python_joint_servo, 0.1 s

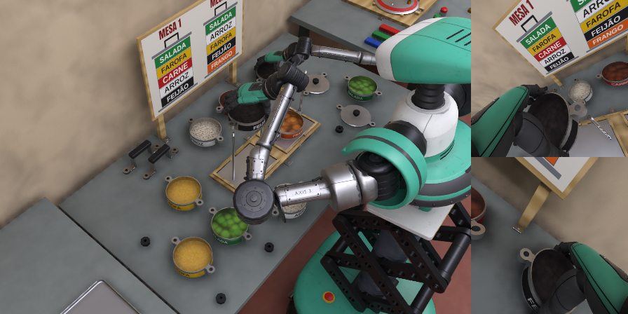R joints 59 36 -51 76 -146 55 -145, 681 -227 17, 10 1 -100, 100 -1 10, 96, tips 15 -13 122, 21 113 120, 4 109 125, -13 107 121, -28 105 102. L joints 83 55 -54 131 54 -106 75, 466 178 262, 8 1 -100, -96 -26 -8, 96, tips 15 10 123, 21 -111 120, 4 -110 123, -13 -107 122, -29 -105 102. Torso joints 216. Base. Camera -116 944 1201, 41 -50 -76, -77 -64 0
right.servo_j([1.021, 0.634, -0.899, 1.327, -2.547, 0.965, -2.522])
right.gripper.move(0.096)
right.move_thumb(0.015, -0.013, 0.122)
right.move_index(0.021, 0.113, 0.120)
right.move_middle(0.004, 0.109, 0.125)
right.move_ring(-0.013, 0.107, 0.121)
right.move_little(-0.028, 0.105, 0.102)
left.servo_j([1.443, 0.958, -0.942, 2.294, 0.941, -1.859, 1.304])
left.gripper.move(0.096)
left.move_thumb(0.015, 0.010, 0.123)
left.move_index(0.021, -0.111, 0.120)
left.move_middle(0.004, -0.110, 0.123)
left.move_ring(-0.013, -0.107, 0.122)
left.move_little(-0.029, -0.105, 0.102)
torso.move(0.216)
base.move(0.000, 0.000, 0.000)

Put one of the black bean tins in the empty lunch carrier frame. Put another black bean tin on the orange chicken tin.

right.servo_j([1.024, 0.631, -0.899, 1.319, -2.539, 0.967, -2.529])
right.gripper.move(0.093)
right.move_thumb(0.012, -0.003, 0.124)
right.move_index(0.019, 0.105, 0.123)
right.move_middle(0.006, 0.097, 0.126)
right.move_ring(-0.012, 0.100, 0.123)
right.move_little(-0.027, 0.105, 0.102)
left.servo_j([1.438, 0.947, -0.958, 2.304, 0.922, -1.868, 1.315])
left.gripper.move(0.091)
left.move_thumb(0.012, -0.001, 0.125)
left.move_index(0.020, -0.108, 0.121)
left.move_middle(0.003, -0.103, 0.124)
left.move_ring(-0.012, -0.101, 0.123)
left.move_little(-0.028, -0.106, 0.101)
